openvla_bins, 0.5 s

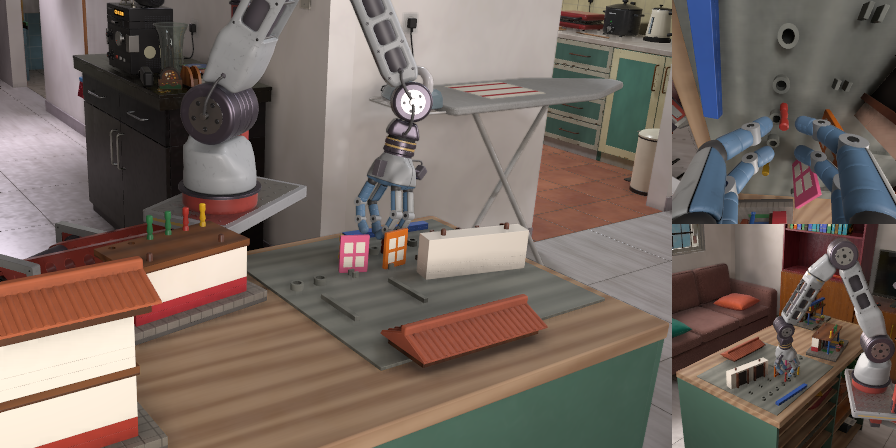R 83 11 1598, -23 96 15, 70 28 -66, 23, tips 19 -19 147, 18 20 147, -18 19 146, -18 -20 146. Base. Camera 603, 5 -94 -34

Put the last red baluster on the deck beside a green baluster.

129 128 128 128 128 128 22 128 134 128 128 123 128 128 123 128 128 132 128 128 128 128
